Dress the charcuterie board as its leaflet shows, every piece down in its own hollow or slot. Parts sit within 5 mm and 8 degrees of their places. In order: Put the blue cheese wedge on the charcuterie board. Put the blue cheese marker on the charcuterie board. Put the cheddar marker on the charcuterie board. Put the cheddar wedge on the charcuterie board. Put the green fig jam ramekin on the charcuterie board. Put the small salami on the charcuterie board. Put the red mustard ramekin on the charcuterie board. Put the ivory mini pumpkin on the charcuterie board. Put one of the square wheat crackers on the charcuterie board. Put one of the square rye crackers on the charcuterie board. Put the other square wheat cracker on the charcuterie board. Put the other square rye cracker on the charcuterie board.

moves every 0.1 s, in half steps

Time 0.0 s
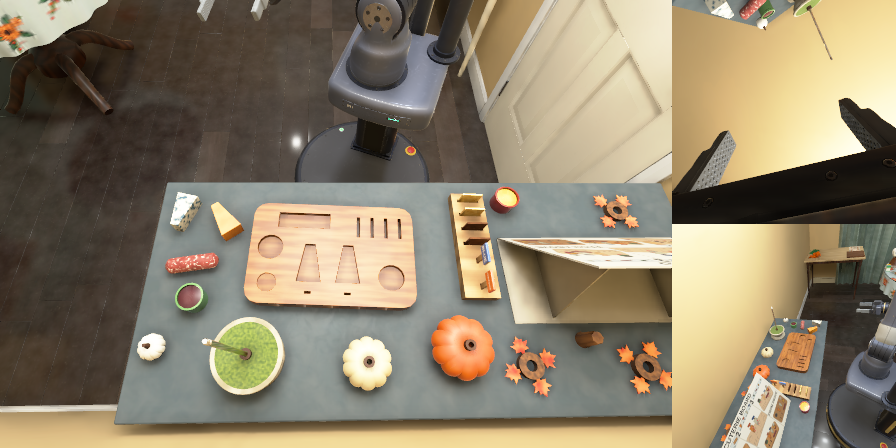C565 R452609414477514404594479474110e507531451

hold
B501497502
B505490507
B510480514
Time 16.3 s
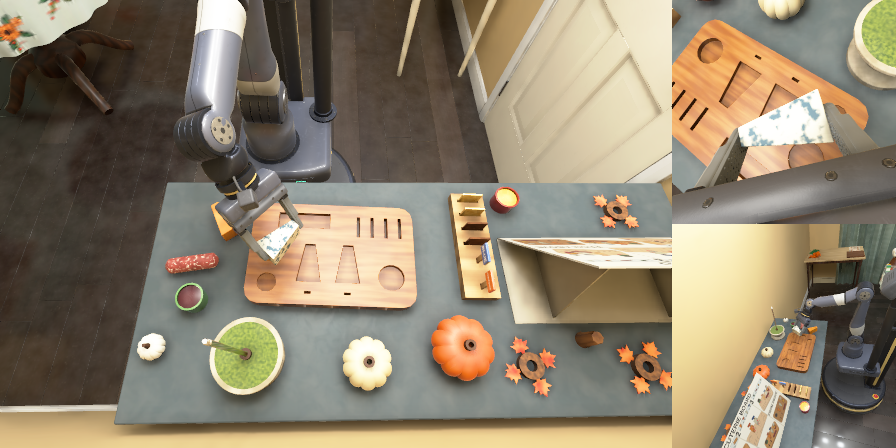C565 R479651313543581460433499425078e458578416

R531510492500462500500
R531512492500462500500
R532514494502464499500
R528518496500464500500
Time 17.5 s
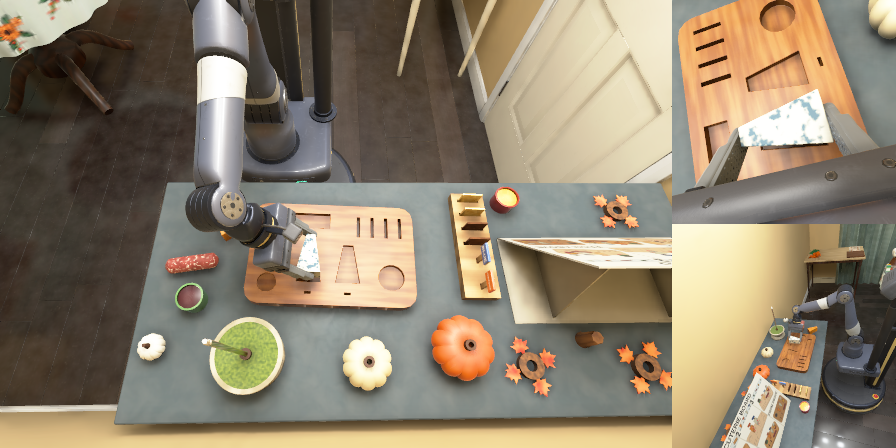C565 R491663310558581496495499400078e458583389

R501516502
R501510502
R498502501
hold
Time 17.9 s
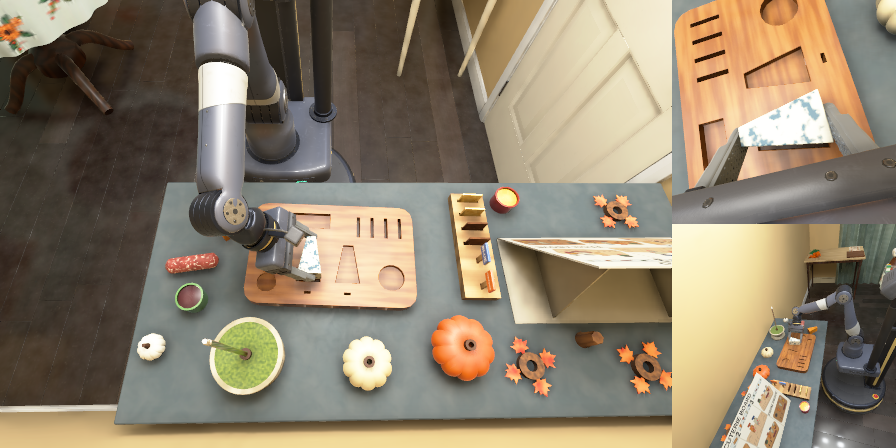C565 R491665311558581497496499400078e458583388

R498498501
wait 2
R497504502501500502500
R494508502
R496512500503500501500
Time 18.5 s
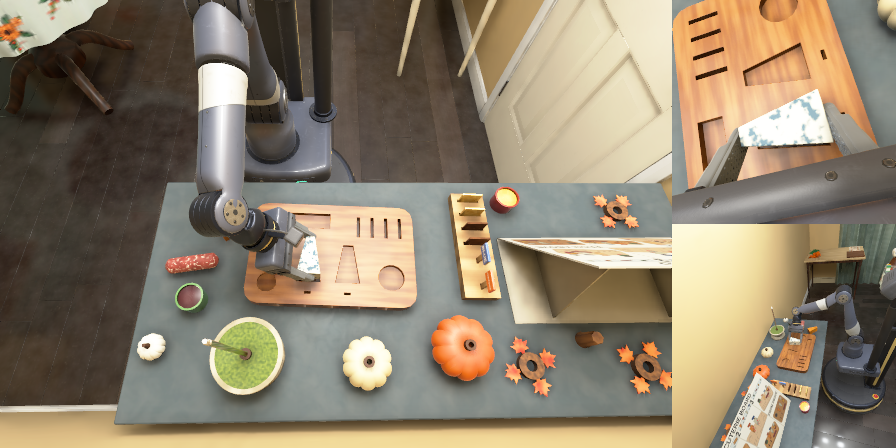C565 R491666311557582497496500400078e458583388

R497512502
R498514501
R498514501
R498514501
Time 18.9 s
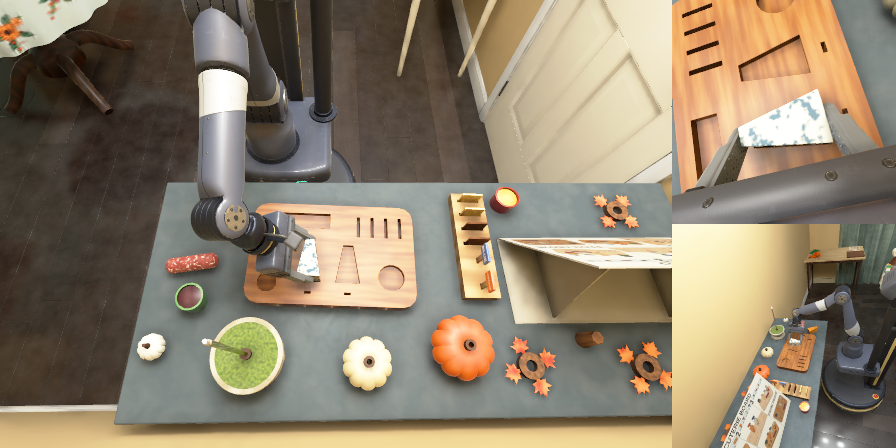C565 R490670311557582498496501400078e458584386

R498514501
hold
R501502502
hold
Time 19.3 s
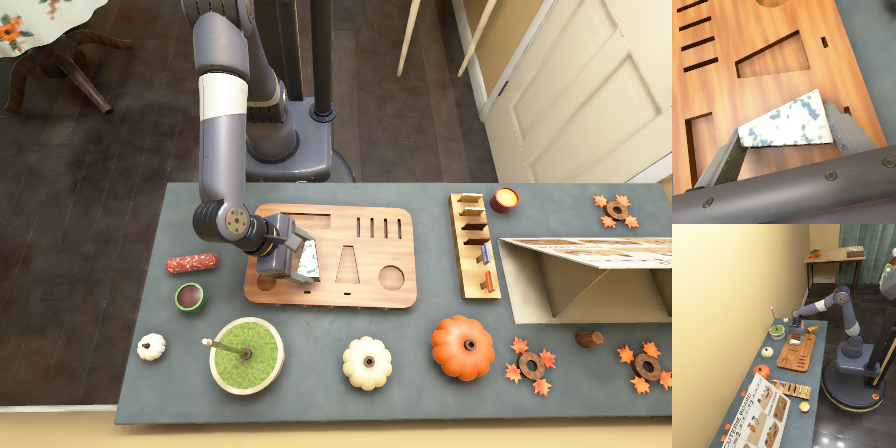C565 R490672311557582498496501400078e458584385

hold
R498500501501500502515
hold
hold
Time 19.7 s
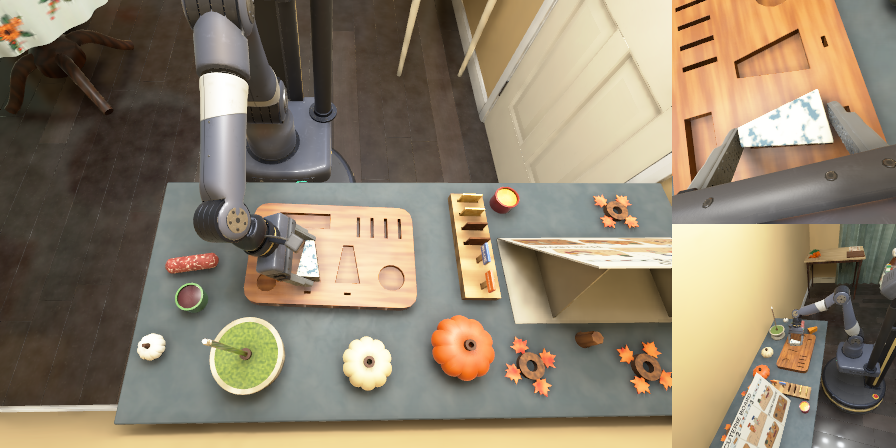C565 R490672311557582498495501400093e458584385

R501500502
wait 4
R498498501
hold
R498498501
hold
hold
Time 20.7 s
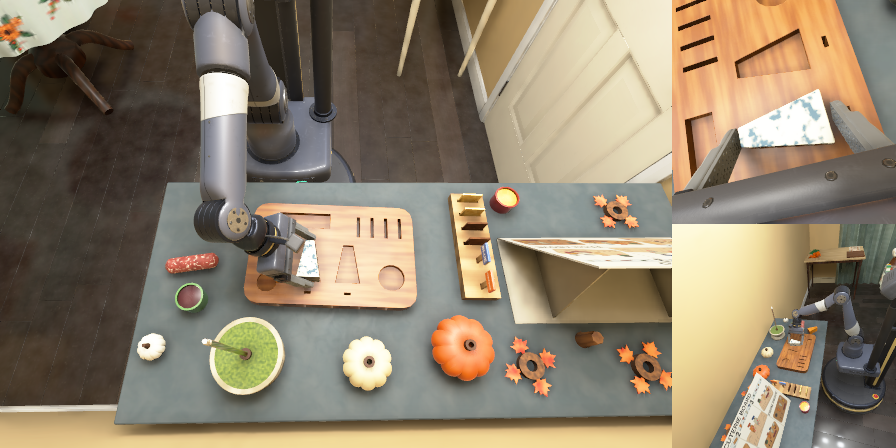C565 R490672311557582498495501400093e458584385

R498478501
R501456502499502498500
R512434504499512498500
R529420508500522500460
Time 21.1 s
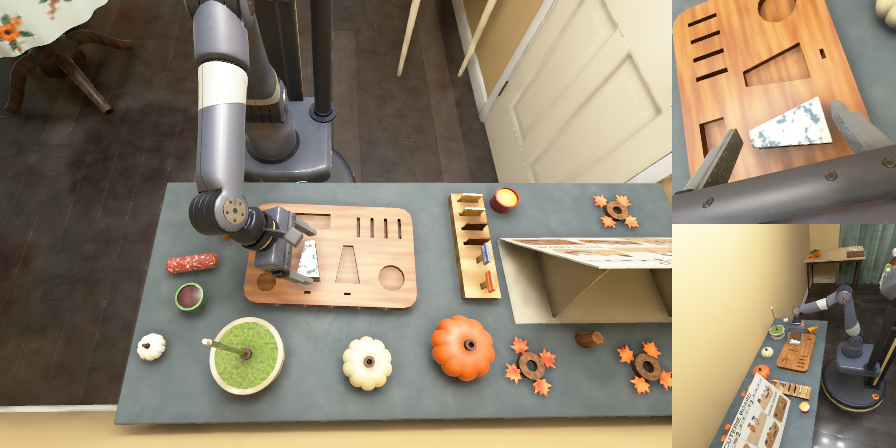C565 R491664311557582496492501400093e458582390

R548416512500530500460
R563424517500534500460
R571436519501534502460
R576446518501536502460
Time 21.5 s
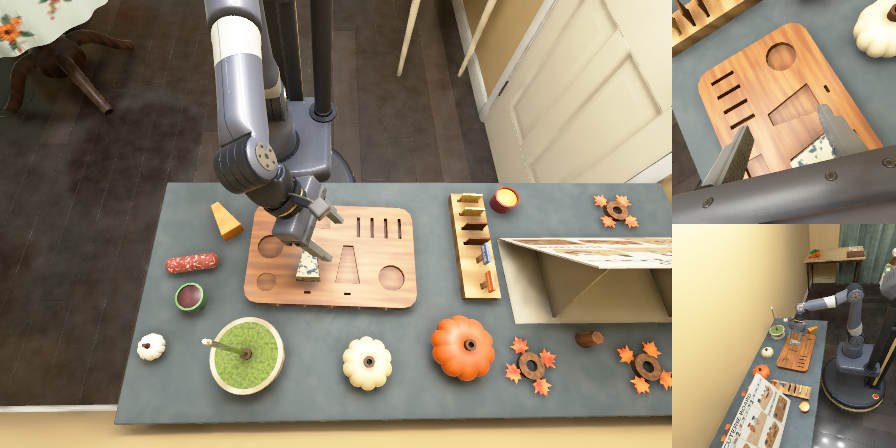C565 R504648314553583483468501405064e460579404

R576458515500536500460
R578466514500536500467
R577474513500536500500
R579482512499536498500
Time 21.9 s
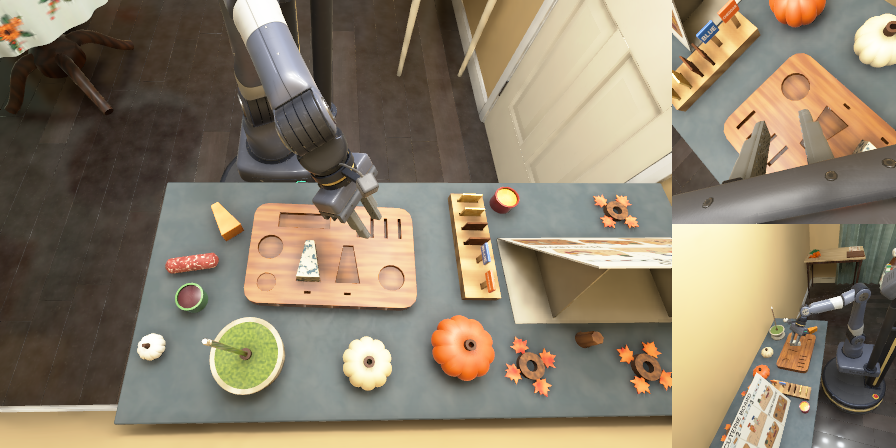C565 R521640317546584469444500417028e461578410

R579490512499534498500
R576498511501534497500
R573502510498534497500
R572506509498534497500
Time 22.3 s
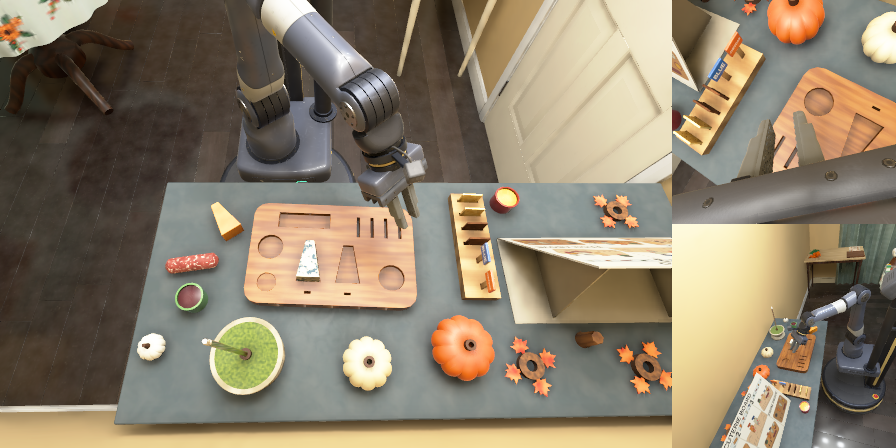C565 R537640319537583458425500434022e465579409

R572510509497534495500
R571512507495536496500
R572514509495536496500
R574518508495536496500
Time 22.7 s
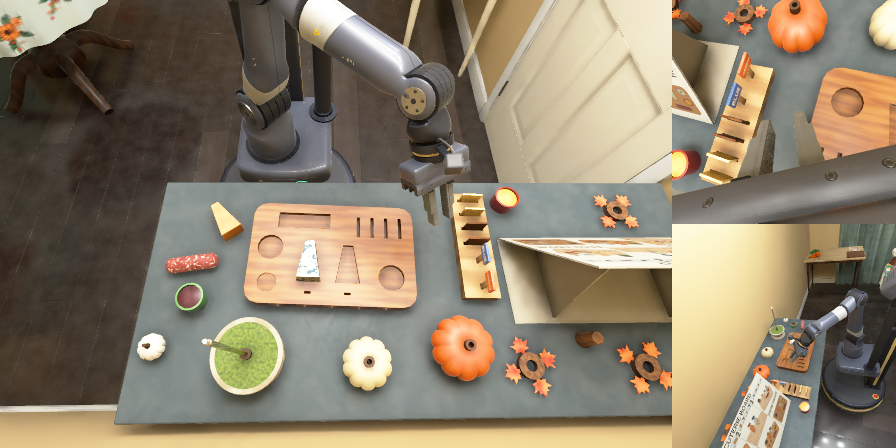C565 R553642320526581447410500456022e475581404

R575522507492536495500
R575526507493534497500
R575528507493534497500
R573532503493534497500
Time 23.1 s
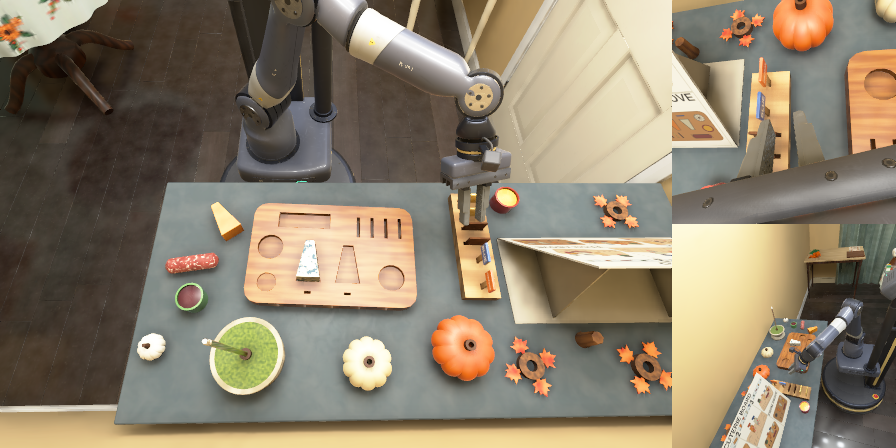C565 R570648321512577438402500481022e492587399

R564532500494528499500
R549532495497522499500
R530528491499518498500
R512522490499512498500
